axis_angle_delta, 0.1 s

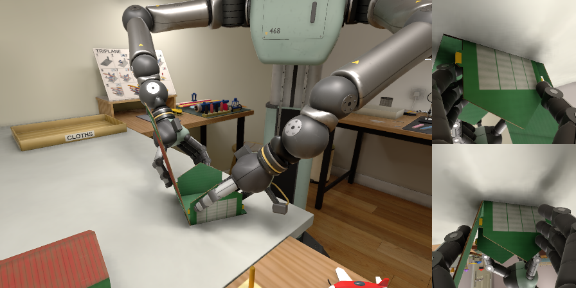R 568 -158 854, 26 56 -79, -90 43 1, 85, tips 0 -53 145, 23 51 147, 0 50 146, -23 50 147. L 626 -50 843, 2 -71 -70, 97 -17 20, 84, tips 0 52 145, 23 -51 146, 0 -50 147, -23 -50 147. Base. Camera 1074 145 1139, -87 -38 -33, -41 91 1

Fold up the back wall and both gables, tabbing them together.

right position: 0.0 -0.1 -0.1; rotation: 0.04 0.06 1.00 1.0; gripper: 8.4; thumb: 0.0 0.2 0.0; index: 0.0 0.0 0.0; middle: 0.0 0.0 0.0; ring: 0.0 0.0 -0.1
left position: -0.1 0.1 -1.1; rotation: -0.13 -0.99 0.05 1.3; gripper: 8.4; thumb: 0.0 -0.1 0.0; index: 0.0 -0.2 0.2; middle: 0.0 0.0 0.0; ring: 0.0 0.0 0.0
base: 0.0 0.0 0.0
